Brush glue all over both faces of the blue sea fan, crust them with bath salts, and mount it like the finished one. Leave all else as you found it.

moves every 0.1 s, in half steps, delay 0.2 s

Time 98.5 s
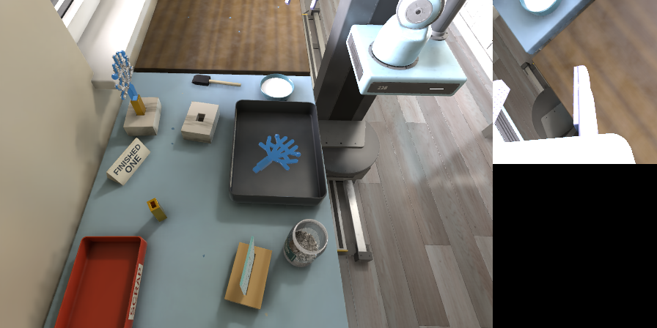C561 R534616464468566431413510549072e586515472

hold
R498502493504500498500
R498504482510500498476
R494506462518502495500
R491508444528504493462
R489510428533504490500
R487512419536504487500e522484436
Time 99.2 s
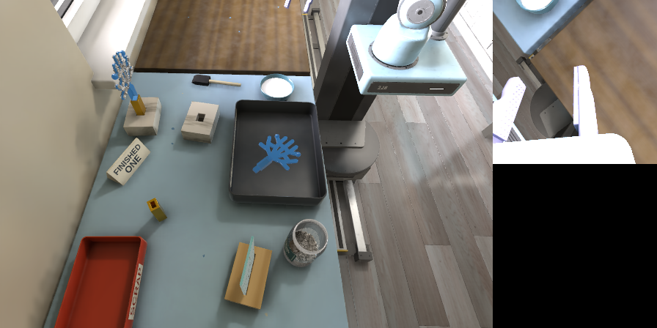C561 R533618456470575441414506551039e588512464

R485512417535506485500e515490441
R485510420530506487500e504496442
R487510424525506487500
R488510423522506487500
R487510416519508488500
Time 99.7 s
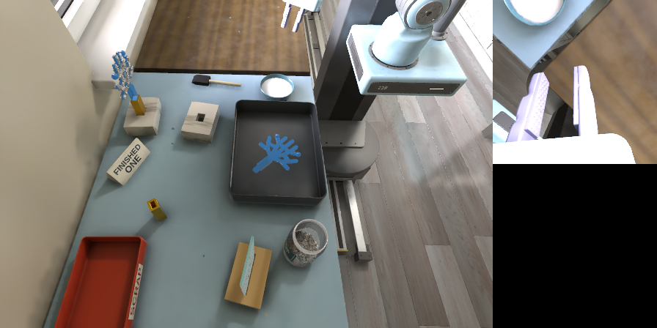C561 R530621434479592467417501556027e591510447

R486510407516508488500e485512433
R484512403512508492500e483516434
R482512393507510495500
R482514388500510500500
R481514389496508504500
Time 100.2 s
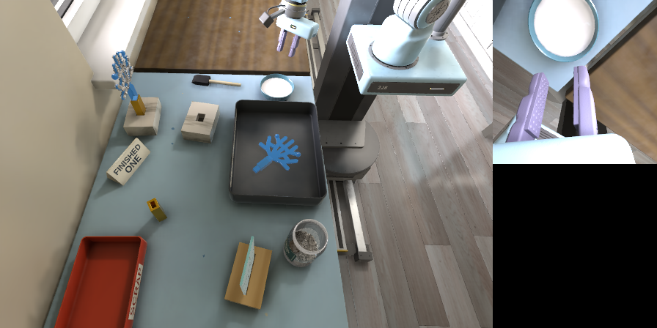C561 R526624411485597481421500561027e588513432

R479512388489508509500
R478512384484508515500
R478512387478510518500
R478510389476508521500
R479510401476506524500
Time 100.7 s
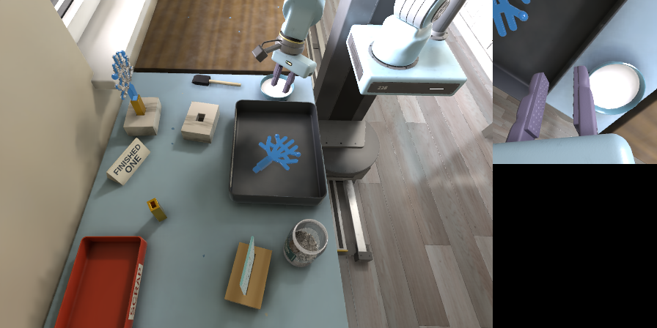C561 R521627377474593473427500568027e583520414

R479506415477506523500
R480506420477508523500e434530532
R481504425477506523500
R485500433479504521500
R487500451484504515500
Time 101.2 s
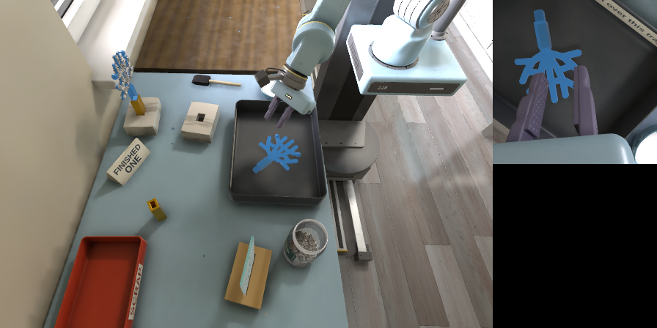C561 R516630352455578457431499572027e570528417

R493500472492502509500
R495498490496502504500
hold
hold
hold
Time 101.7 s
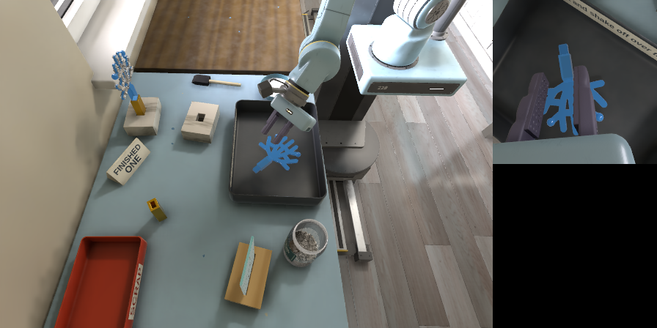C561 R514630345448571452433500574027e564532417

R500510497
R498522493
R496536486
R498550482
R496560480
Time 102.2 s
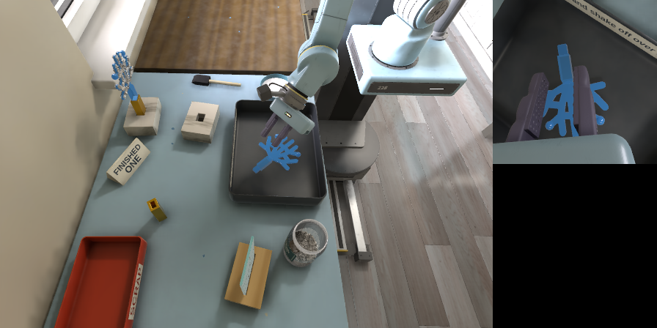C561 R514634344448571452433500574027e561535416

R493562483
R494554486
R497544492
R498528496
R497518500
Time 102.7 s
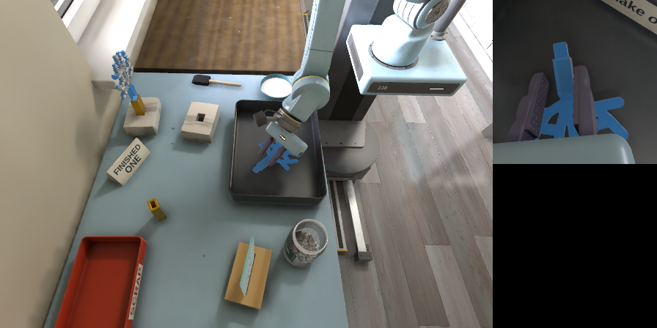C561 R513648340448571452433500574027e553546411

R499514501
R500508500
hold
hold
hold
R500504500
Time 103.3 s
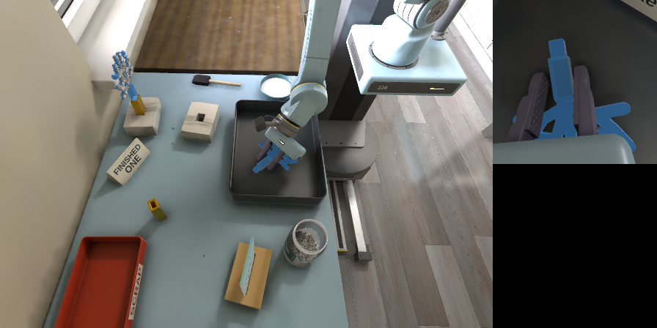C561 R512651339448570452433501574027e550550411

R501500499503500500493
R503498497
R504496496500500500496
hold
hold
R500500500500500500477
